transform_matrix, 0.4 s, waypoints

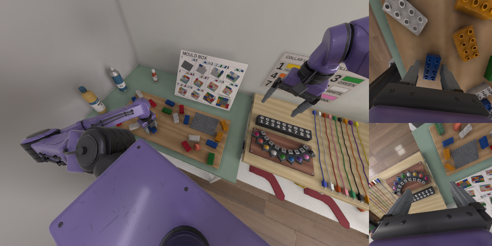R 538 -56 355, 0 0 -100, 0 100 0, 94. L 263 428 31, 0 0 -100, 100 -6 0, 52. Base. Head 38 59. Camera 104 42 703, 40 31 -86, 61 -79 0
right matrix: -1.000 0.001 0.000 0.538 0.001 1.000 0.000 -0.056 0.000 0.000 -1.000 0.355; gripper: 0.094
left matrix: 0.063 0.998 0.000 0.263 0.998 -0.063 0.005 0.428 0.005 0.000 -1.000 0.031; gripper: 0.052
base: 0.000 0.000 0.000
head: 0.662 1.033

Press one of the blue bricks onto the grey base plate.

right matrix: -1.000 0.001 0.001 0.538 0.001 1.000 0.000 -0.056 -0.001 0.000 -1.000 0.355
left matrix: 0.063 0.998 0.001 0.263 0.998 -0.063 0.004 0.428 0.004 0.001 -1.000 0.031; gripper: 0.021
